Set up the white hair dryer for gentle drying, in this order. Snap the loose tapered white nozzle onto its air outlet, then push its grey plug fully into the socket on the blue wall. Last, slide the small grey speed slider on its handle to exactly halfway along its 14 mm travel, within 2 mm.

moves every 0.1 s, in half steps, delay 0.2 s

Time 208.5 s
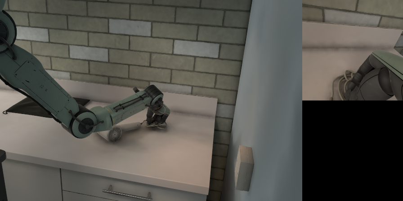C521 R505658586469591529569500572000t521548647i522565648m508553586r487548576e441613486

Rt500497500m500500502
R500500500t500501500
Ri499502500
R498502497t500498500i499506500
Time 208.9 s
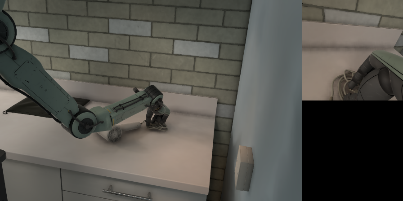C521 R505658586469591529569500572005t519538649i521571650m508553589r487548580e441613486

R496506493t500494500i499510500
R495508491i499510500
R494510490
R498512489
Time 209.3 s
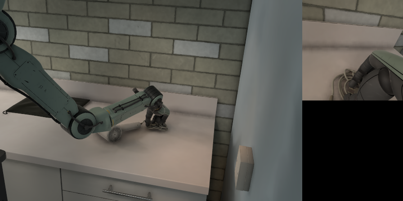C521 R504659585469591529569500572009t519537649i521576650m508553590r487548580e440613486

R504512491
R506508494i499503500
R502508496t499505499i500497499m500500499r500500499
Rt499509498i500492498m500500496r500500497
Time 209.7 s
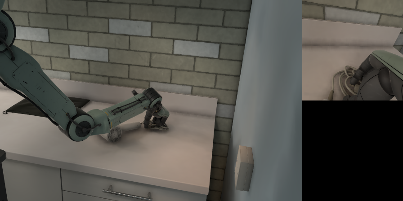C521 R504660583470591530569499572015t521534649i520583650m508553590r487548580e439614484

Rt499513497i501488498r500500496
Rt499511497i501490498m500500496r500500496
Rm500500496r500500497
Rt499504499i500497499m500500496r500500497
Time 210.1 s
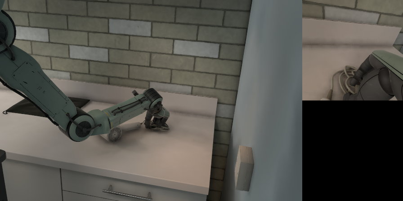C521 R504660583470591529569500572005t521540647i521577649m508553586r487548577e440614484

R500504500t499501500i500500501m500500496r500500497
Rt499500501i500501501m500500496r500501497
Rt499499501i500502501
Ri499500500m500500501r500501500
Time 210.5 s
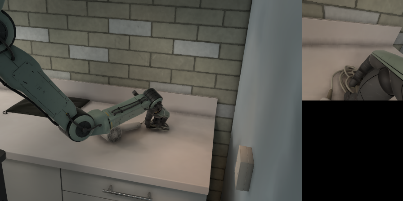C521 R504660583469591529569500572003t521542647i521576649m508553581r487549573e440614484

Rm500500503r500500502
R500502500i500501500m500500504r500500503
R500490500t499498500m500500504r500499503
R500480496m500500504r500499503
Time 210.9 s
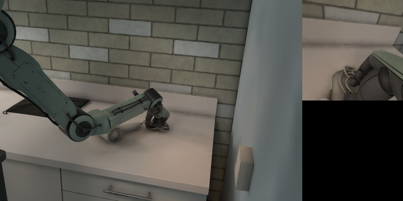C521 R504660583470591529569500572004t521542648i521577650m508553581r487549572e440614484

R501476486t499494501r500499506
R499480475t499493501i499501501m500500503
R498490473i499501500
R498498478m499500503
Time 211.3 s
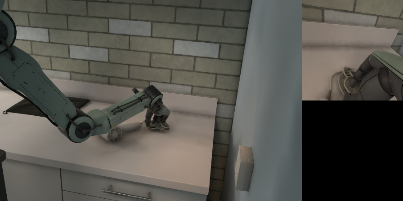C521 R504656580470591529569500572009t520537649i521578650m508553586r487548578e439615483

R500500488
hold
Rm500500501
hold
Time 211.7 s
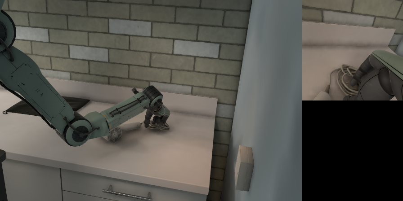C521 R504656576470591529569500572013t519533649i520579650m508552589r487548580e438617480

R500502500
R500508500
R501510502
R503506505
R504504507i500501501
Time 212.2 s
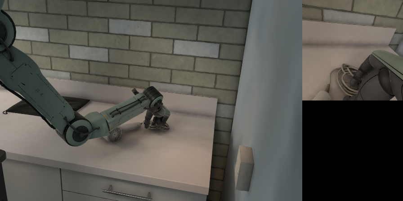C521 R504656577469591529569500572013t519533649i520579650m508552589r487548580e438617480

R508504509
R508504509i499503501
Ri499504501
Ri499505501
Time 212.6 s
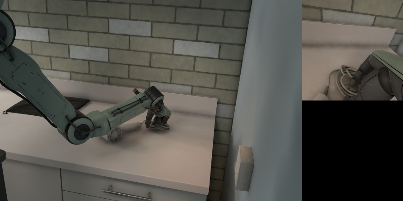C521 R505657578469591529569500572012t519533649i521576650m508552589r487548580e439616481

Ri499505501
Ri499505501
Ri499505501
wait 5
R504498502508502490500
R510490506519504482500
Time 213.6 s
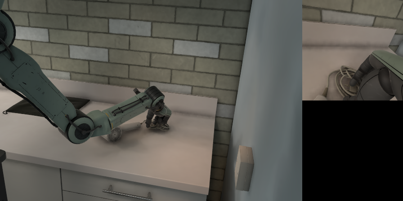C521 R506656578470591529569500572013t519533649i520579650m508553590r487548580e440615482

R516488507523504479500i499499500
R516494507521504481500i500498499
R510506506513504487500i500498499
R505514504
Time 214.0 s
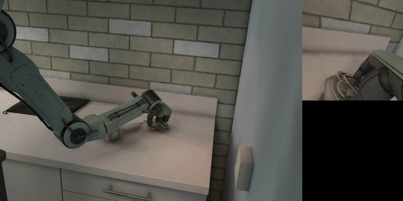C521 R508655580480590540569484570015t519533649i520582651m508553590r487548580e436619478

R503510505i500499500
R504504507
R506500510
R506500510
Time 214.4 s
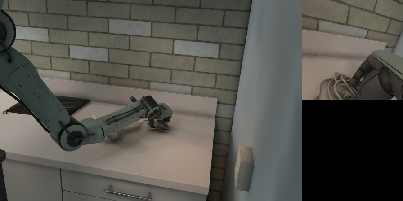C521 R510656581486588545570476568013t519533649i520579650m508553590r487548580e435620477

R504502507
hold
Rt500500499
hold
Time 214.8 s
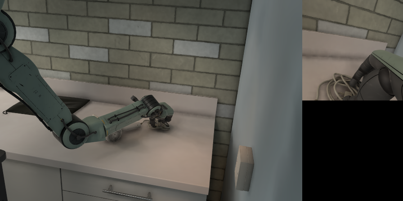C521 R511656583486588545570476568013t519533649i520579650m508552590r487548580e436618479

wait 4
R500502500t500500501
hold
hold
hold
R495502503504486495500t500503500i500497500
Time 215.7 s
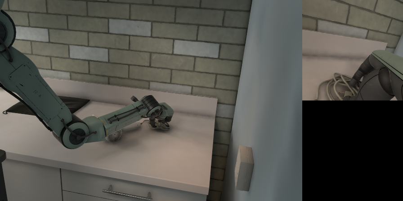C521 R511657583486588545570476568013t520533649i520579650m508552590r487548580e436618479

R491502505508474493500t500504499i500497499
R493502504506476494500t500508498i501492498m500500497r500501497
R495502503503484498500t501513497i502487497m500500496r500500496
R497506502m500500496
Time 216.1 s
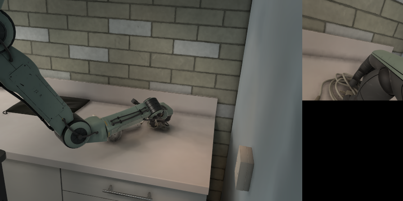C521 R510657584483587546560472575010t520536649i521577650m508552589r487548580e438618478

R498510501500498500500i501492498m500500496r500500497
R498512501497498502500t501507498i501493498m500500496r500500497
R500514500494500506500t501505499i501495499m500500496r500500497
Rt500503499i500497499m500500496r500500497
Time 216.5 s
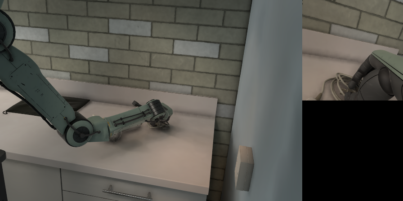C521 R509658584481587546556471578000t520543647i522570649m508553584r487549575e439617479

R498512501497500502500t500501500i500498500m500500496r500501497
Rt500499500i499500500m500501497
Rt500499501i500501501m500500501r500501499
R499512503497500502500t500499501r500501501
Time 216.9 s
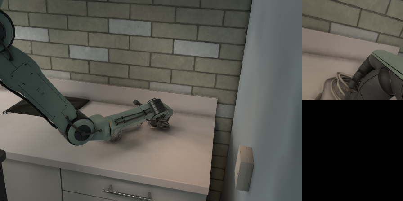C521 R510658584480587545556473578000t520543647i522570649m508553579r487549571e441616480

R502508508488498507500t499497501i499503501m500500502r500500503
R504504514479496512500t500494501i499506501m500501505r500499506
R504506514478496513500t499492500i498508501m500500505r500499507
R503512510479496515500t500493500i499508501r500499506
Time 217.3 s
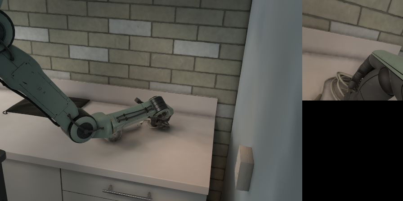C521 R510657585476589540556479580002t520541648i522570649m508553580r487550573e442614481

R501516506481496511500t499493500i498509501m500500503
R500520504486496508500t499494501i498511502m500500503
R498524501490496506500t499495501i497512503
R498528501490498503500t499496501i497514503m500500502
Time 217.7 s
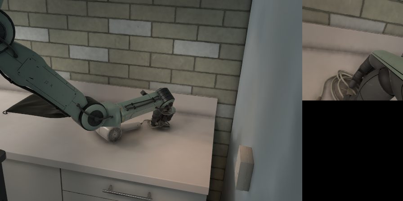C521 R511657586467590527555495583008t520535648i522572648m508553586r487548580e450606488

Ri497515503m500500502
Ri497516503
Ri496517503
Ri496518503
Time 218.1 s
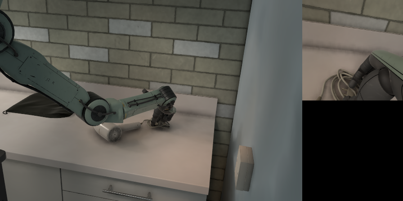C521 R511658586465590524554498584011t520532649i522573648m508553589r487548580e452602491

Rt499499500i496518503
Rt500502500i498509502
R497518499t500507499i500499500m500500499r500500499
R497502499497498502500t500509498i500496499m500500496r500500496
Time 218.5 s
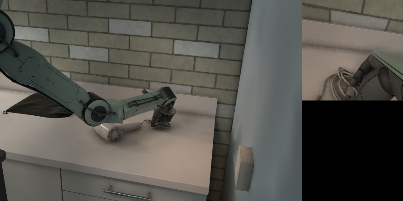C521 R511658586465591524554498584014t520532649i520578649m508553589r487548580e452603491

R499484498497496502500t500507498
R504472495498494501500m500500496r500500496
R510464494500492500500t501506499i501494499m500500496r500500497
R515468494500494500500t501505499m500500496r500500497
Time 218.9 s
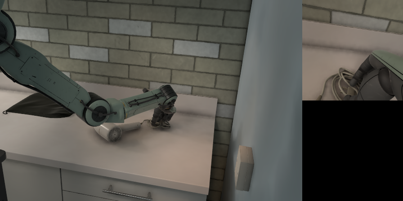C521 R511656586464591522552500585010t519536648i520578649m508553586r487548576e452603491

R516478492498496501500t501505499i501496499m500500496r500500497
R511490496t499493502i499505502m500498506r500500506
Rm500497506
hold
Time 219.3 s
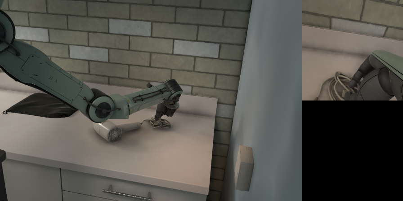C521 R514650584463591520548500588001t520542647i522572648m508553581r487548572e456600491

Rt500497500m500501502
Rt500501500i500499500
R497506507500492500500t500501500
R493514516500482500500m499501502
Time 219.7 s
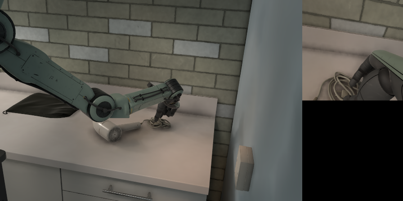C521 R514650584463591520548500588011t519534649i521578650m508551588r487548579e456599491

R490520518500478500500
R488522514500480500500
R492520507502486499500
R498514501
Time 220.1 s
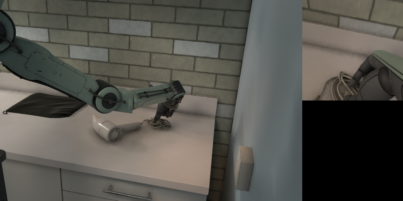C521 R512654587460591515536500593010t519535649i521577650m508552590r487548579e460592495

R500514500
R500516500
R500514500
hold
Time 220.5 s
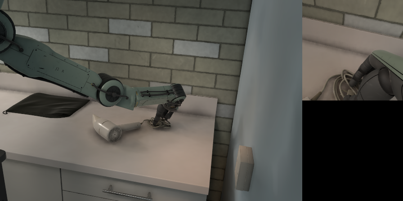C521 R511657587460591514532499595010t519535649i521577650m508552590r487548579e463587497

Rt501500500i499501500
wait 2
R499508498503500498500t501499500i499503500
R497506495513500495500
R498506492519500493500i498504500
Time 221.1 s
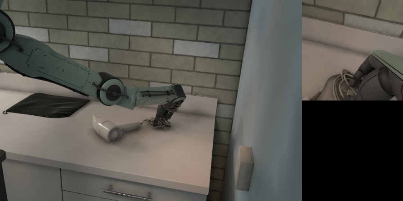C521 R511657588460591515532499595010t519535649i521577650m508552590r487548579e463586498

R498510492522500494500t500499499
R497512495520502495500
R498512497518502494500t499498500i499503500
R499510498511500496500t499500500i499501500
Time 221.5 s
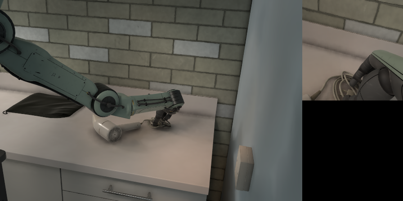C521 R511657587465590526531485594012t521534648i520578650m508552590r487548579e459596492

Rt499505499i500496499m500500498r500500499
Rt499509498i501491498m500499496r500500496
Rt500511498i502489498
Rm500500496r500500496
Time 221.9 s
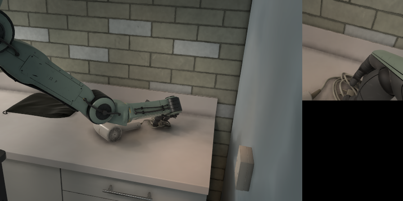C521 R511658587467588534531476592011t521535648i520579649m508552589r487548579e457600489

Rt500507498i501492498m500500496r500500497
R497502502495498496500t500503500i500495499m500500496r500500497
R496494505486496488500i500496499m500500496r500501497
R496494505482492485500t500501500i500498500m500500497
